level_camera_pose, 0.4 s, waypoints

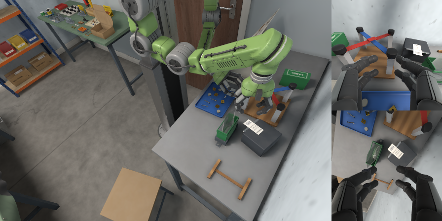R 219 555 401, 0 100 0, 97 0 -25, 43, tips 18 -29 146, 18 29 146, -18 29 146, -18 -29 146. L 255 693 622, 71 42 -56, -61 -3 -79, 39, tips 18 27 146, 18 -28 146, -18 -27 146, -18 27 147. Base. Camera 817, -14 78 61, 98 18 0
R555639350500600500597500475043t500500500i500500500m500500500r500500500 L564673406571542444439497421039t500500500i500500500m500500500r500500500 B500500500

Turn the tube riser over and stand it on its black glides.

Rm500499500 L560683404575521437436500423038
